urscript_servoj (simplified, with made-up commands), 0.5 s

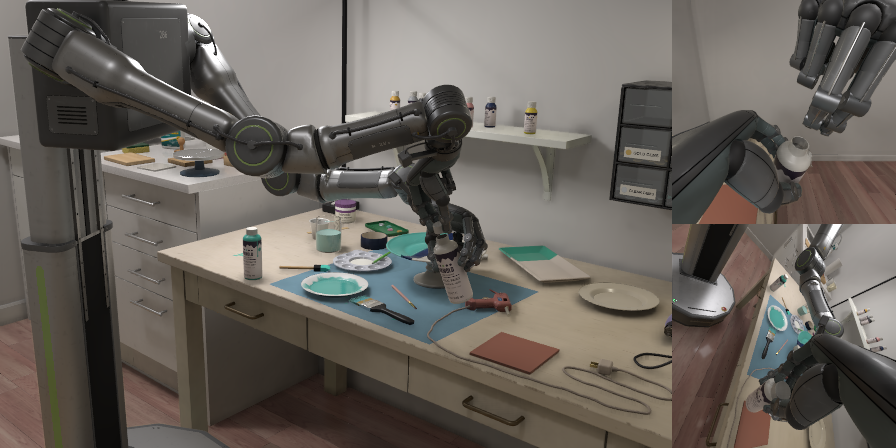R joints 63 12 46 52 -105 -116, 793 -122 308, 31 13 -94, -63 77 -10, 21, tips 18 35 148, 29 73 149, 7 74 149, -12 52 67, -26 50 60. L joints 43 -5 57 44 -44 -6, 817 -81 219, 8 -68 -73, -94 20 -29, 40, tips 19 -23 148, 29 -80 149, 7 -81 150, -12 -51 66, -26 -50 60. Torso joints 856. Camera 945 -1460 682, -25 93 -27, 97 26 0
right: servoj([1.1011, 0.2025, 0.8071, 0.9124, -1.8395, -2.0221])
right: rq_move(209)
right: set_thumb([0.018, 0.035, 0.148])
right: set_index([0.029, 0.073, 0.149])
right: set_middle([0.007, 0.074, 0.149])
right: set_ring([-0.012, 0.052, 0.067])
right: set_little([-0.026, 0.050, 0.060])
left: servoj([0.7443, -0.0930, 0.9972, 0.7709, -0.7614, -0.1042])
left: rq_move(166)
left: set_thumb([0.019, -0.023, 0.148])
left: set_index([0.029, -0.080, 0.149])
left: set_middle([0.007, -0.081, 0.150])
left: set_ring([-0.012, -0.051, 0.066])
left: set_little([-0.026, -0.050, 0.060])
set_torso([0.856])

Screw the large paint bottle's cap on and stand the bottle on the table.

right: servoj([1.1011, 0.2028, 0.8070, 0.9134, -1.8400, -2.0219])
right: rq_move(244)
right: set_thumb([0.021, 0.063, 0.138])
right: set_index([0.026, 0.059, 0.144])
right: set_middle([0.007, 0.061, 0.143])
right: set_ring([-0.013, 0.051, 0.067])
right: set_little([-0.025, 0.050, 0.060])
left: servoj([0.7899, -0.1193, 0.9121, 0.7617, -0.7085, -0.1138])
left: rq_move(199)
left: set_thumb([0.023, -0.071, 0.132])
left: set_index([0.026, -0.056, 0.141])
left: set_middle([0.006, -0.057, 0.140])
left: set_ring([-0.012, -0.052, 0.066])
left: set_little([-0.025, -0.049, 0.061])
